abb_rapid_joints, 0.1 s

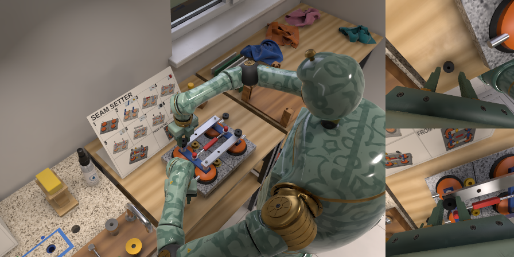R joints 81 13 -85 81 111 -109 122, 494 -31 148, -1 0 -100, -34 -94 0, 29. L joints 56 38 -75 110 94 -109 43, 396 155 61, 0 -1 -100, -86 -50 1, 43. Torso joints 365. Base. Camera 114 613 1123, 30 -57 -77, -87 -49 2
T_ROB_R: MoveAbsJ [80.8,13.2,-84.8,80.5,110.8,-108.5,121.6], vmax, fine, tool0;
T_ROB_R: g_MoveTo 28.9;
T_ROB_L: MoveAbsJ [56.3,38.2,-75.0,109.9,93.5,-109.2,43.0], vmax, fine, tool0;
T_ROB_L: g_MoveTo 42.8;
Set_torso [365.2];
Set_base [0.0,0.0,0.0];

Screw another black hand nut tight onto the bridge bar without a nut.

T_ROB_R: MoveAbsJ [81.8,13.1,-86.2,80.4,111.2,-107.6,130.4], vmax, fine, tool0;
T_ROB_R: g_MoveTo 18.3;
